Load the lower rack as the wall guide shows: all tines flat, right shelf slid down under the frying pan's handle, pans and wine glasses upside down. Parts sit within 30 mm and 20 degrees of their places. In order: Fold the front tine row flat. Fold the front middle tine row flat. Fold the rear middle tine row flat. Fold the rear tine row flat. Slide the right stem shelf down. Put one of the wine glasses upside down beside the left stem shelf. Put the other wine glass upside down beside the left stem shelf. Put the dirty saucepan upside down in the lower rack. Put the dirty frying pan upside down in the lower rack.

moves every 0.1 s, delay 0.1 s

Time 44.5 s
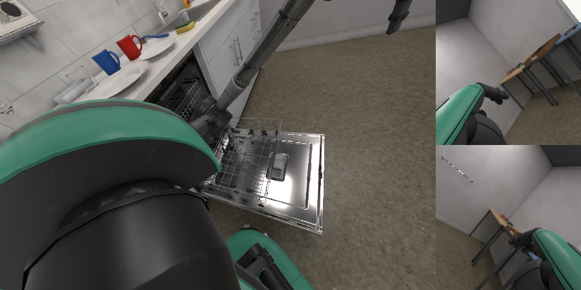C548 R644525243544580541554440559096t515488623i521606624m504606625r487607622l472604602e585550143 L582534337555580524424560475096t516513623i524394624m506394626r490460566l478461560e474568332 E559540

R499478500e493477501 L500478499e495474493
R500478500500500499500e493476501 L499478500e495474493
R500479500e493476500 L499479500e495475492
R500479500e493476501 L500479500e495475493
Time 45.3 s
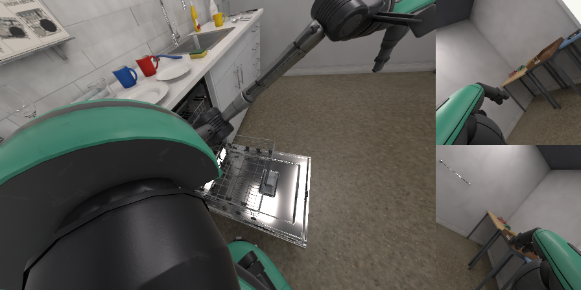C546 R654531247545580540555440558096t515488623i521606624m504606625r487607622l472604602e588555149 L594541342556580523424560476096t516513623i524394624m506394626r490460566l478461560e482571333 E559540

R500479499e494477502 L500478500e497475494
R500479500e494477502 L500479500e497475494
R500479500e495476502 L500479500e497475494
R500478500e495476502 L500479500e497475494
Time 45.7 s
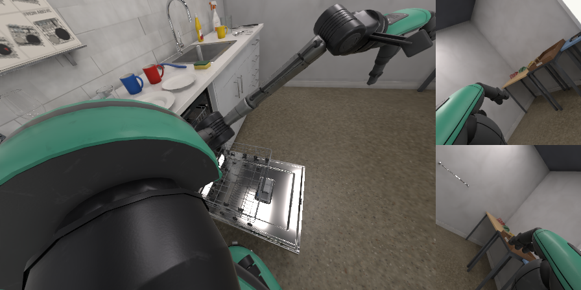C545 R659534249545580540555440558096t515488623i521606624m504606625r487607622l472604602e590557152 L599543344556580522424560476096t516513623i524394624m506394626r490460566l478461560e486572334 E559540

R500479500e495477502 L499479500e497475494
R500478500e495477503 L499478500e498475495
R500479500e496477502 L500479500e498476495
R500480500e496478502 L501480500e499477495
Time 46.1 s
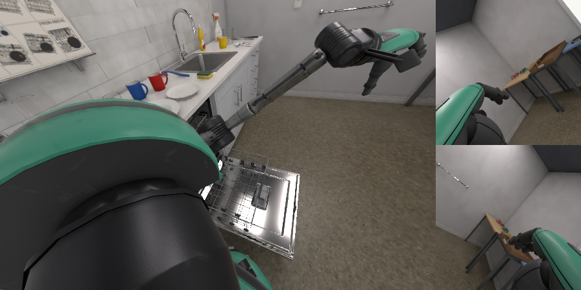C544 R663536251545580540556440557096t515488623i521606624m504606625r487607622l472604602e592558155 L604545347556580522424560477096t516513623i524394624m506394626r490460566l478461560e489572334 E559540

R500481500500500501500e496479502 L500481500e499477495
R500480500e496479503 L500480500e499477495
R500479500e496478503 L500479500e499476495
R500478500e496477503 L500478500499500501500e499475495
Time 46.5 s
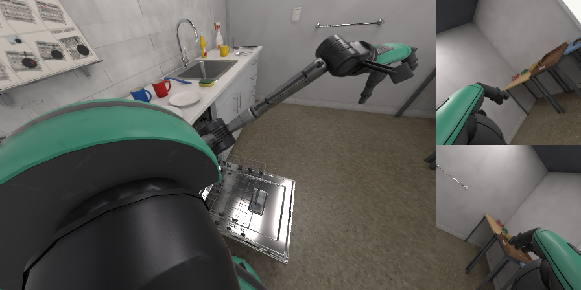C543 R666538252545580540556440557096t515488623i521606624m504606625r487607622l472604602e594559158 L608547349556580522423560477096t516513623i524394624m506394626r490460566l478461560e492573334 E559540

R500478500e496477503 L500478500e499475495
R500479500e496477502 L500479500e499476495
R500480500e496477502 L500480500e498477496
R501479500e497478503 L500479500e499477496
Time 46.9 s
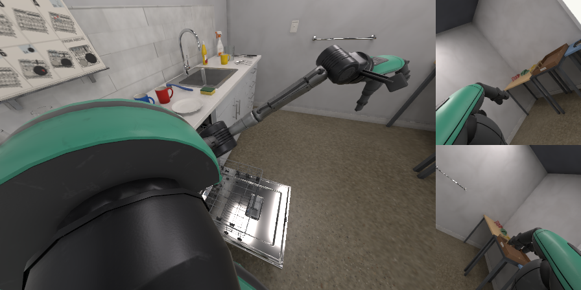C542 R670539254545580539556441557096t515488623i521606624m504606625r487607622l472604602e595560161 L611549350555581521423559477096t516513623i524394624m506394626r490460566l478461560e496573334 E559540

R500478500e497478504 L500478500e499477496
R500478500e497478504 L500478500e500477496
R500479500499500500500e497478503 L500479501e499477496
R500482500e497479503 L500482500e499479495
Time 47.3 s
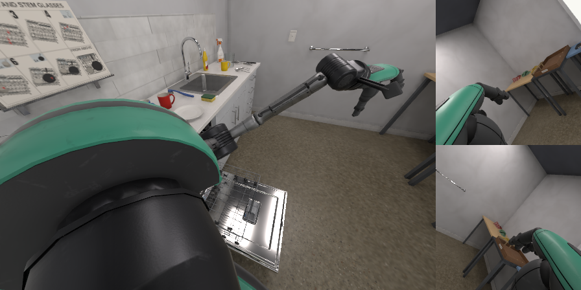C542 R673540256545580539556441557096t515488623i521606624m504606625r487607622l472604602e596561163 L614550352555581521423559476096t516513623i524394624m506394626r490460566l478461560e498573334 E559540

R500485501e496481501 L500485500e498480495
R501489500e497487501 L500489500e499486496
R501493500e498493502 L500493501e500492497
hold
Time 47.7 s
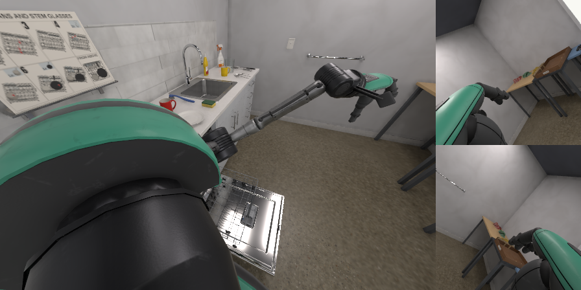C541 R675543257545581539556441558096t515488623i521606624m504606625r487607622l472604602e597562165 L616552353555581521423559477096t516513623i524394624m506394626r490460566l478461560e499574333 E559540

hold
hold
R499498500 L500498499
hold
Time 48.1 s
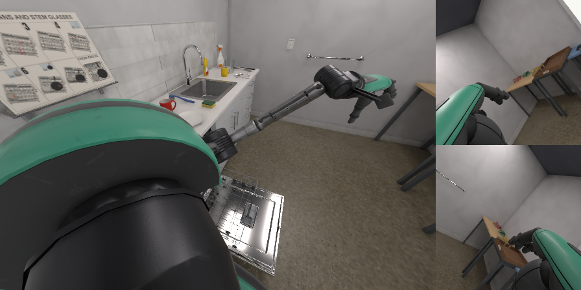C541 R675544257545581539557441558096t515488623i521606624m504606625r487607622l472604602e596562166 L616553353555581521423559476096t516513623i524394624m506394626r490460566l478461560e499574333 E559540

hold
B500501504
L500499500 B499501511
B499502521
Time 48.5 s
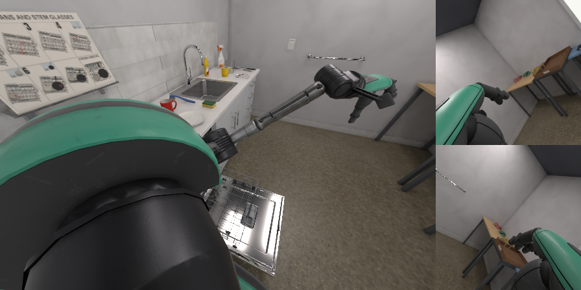C541 R675544257545581539556441558096t515488623i521606624m504606625r487607622l472604602e596562165 L616553353555581521423559477096t516513623i524394624m506394626r490460566l478461560e500574333 E559540

B498503531
B497505541
B496506550
B496507558
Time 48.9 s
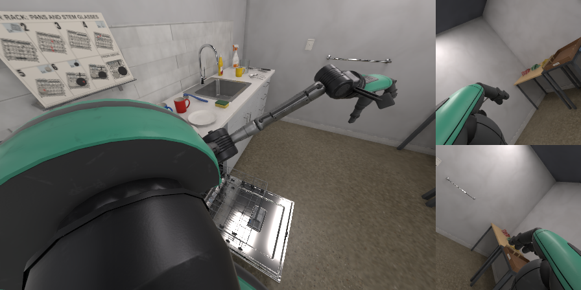C541 R675544257545581539557441558096t515488623i521606624m504606625r487607622l472604602e595562164 L616553353555581521423559477096t516513623i524394624m506394626r490460566l478461560e501574333 E559540

B496507565
B496507571
B495508576
B494509581
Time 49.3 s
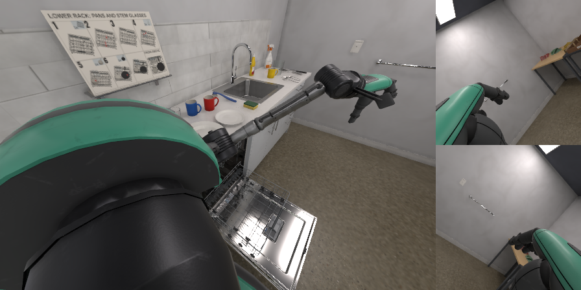C541 R675543257545581539556441558096t515488623i521606624m504606625r487607622l472604602e595562163 L616553353555581521423559476096t516513623i524394624m506394626r490460566l478461560e502574333 E559540

B494509584
B494509586
B494509587
B494509587
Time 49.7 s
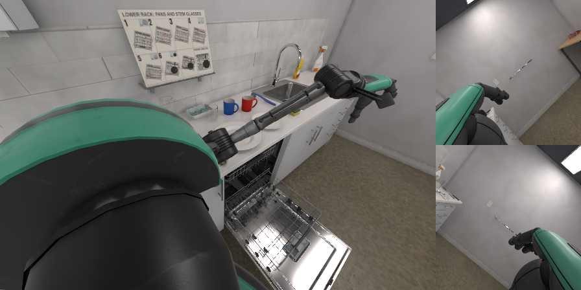C541 R675543257545581539556441558096t515488623i521606624m504606625r487607622l472604602e595562162 L616553353555581521423559476096t516513623i524394624m506394626r490460566l478461560e503574332 E559540

B494509585
B494509583
B495509579
B495508574
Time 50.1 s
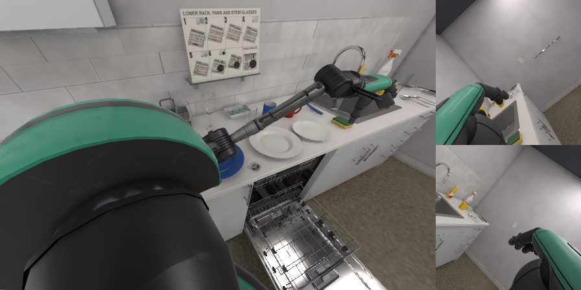C541 R675543257545581538556441558096t515488623i521606624m504606625r487607622l472604602e595562162 L616553353555581521423559476096t516513623i524394624m506394626r490460566l478461560e503574332 E559540

B496507568
B496506562
B497506554
B497505545
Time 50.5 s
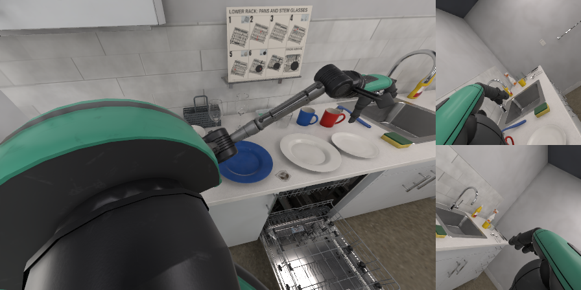C541 R675543257545581538556441558096t515488623i521606624m504606625r487607622l472604602e596562163 L616553353555581521423559476096t516513623i524394624m506394626r490460566l478461560e502574333 E559540

B498504536
B498503527
B499502517
B499501508
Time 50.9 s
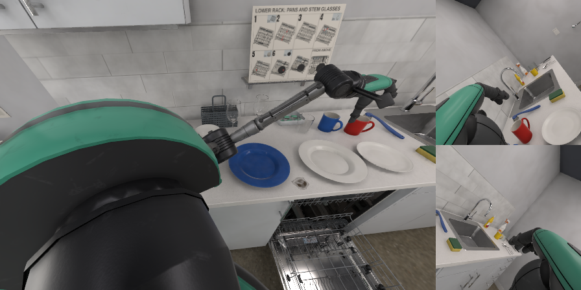C541 R675543257545581538556441558096t515488623i521606624m504606625r487607622l472604602e596562165 L616553353555581521423559476096t516513623i524394624m506394626r490460566l478461560e500574333 E559540

B501500506
B502500512
B504499522
B505499532
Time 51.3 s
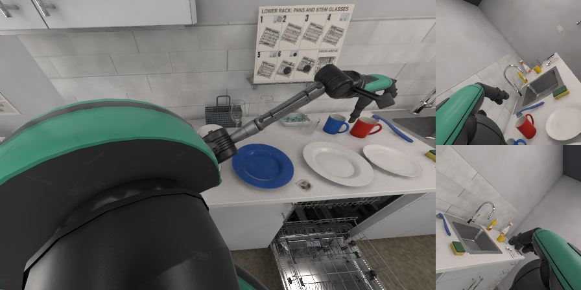C541 R675543257545581539556441558096t515488623i521606624m504606625r487607622l472604602e596562165 L616552353555581521423559477096t516513623i524394624m506394626r490460566l479461560e500574333 E559540

B507498541
B508498549
B509498557
B510498565
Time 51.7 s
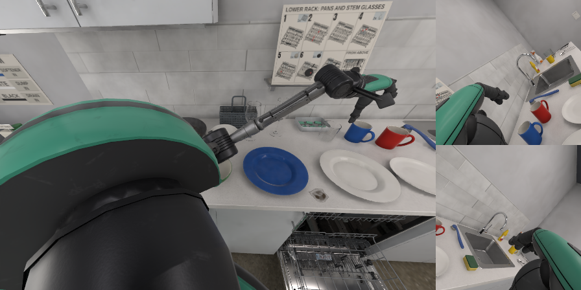C541 R675543257545581539556441558096t515488623i521606624m504606625r487607622l472604602e595562164 L616553353555581521423559477096t516513623i524394624m506394626r490460566l478461560e501574333 E559540

B511498571
B512497577
B513497581
B513497584
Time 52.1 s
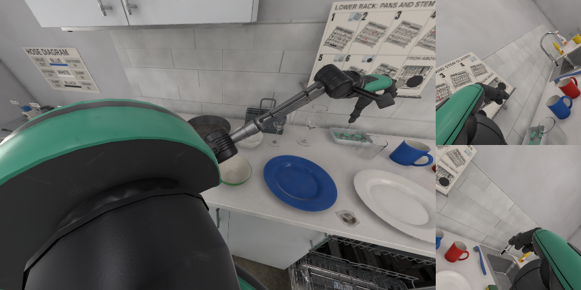C541 R675543257545581539556441558096t515488623i521606624m504606625r487607622l472604602e594562163 L616553353555581521423559476096t516513623i524394624m506394626r490460566l478461560e502574333 E559540

B513498586
B514498587
B514497587
B514497586
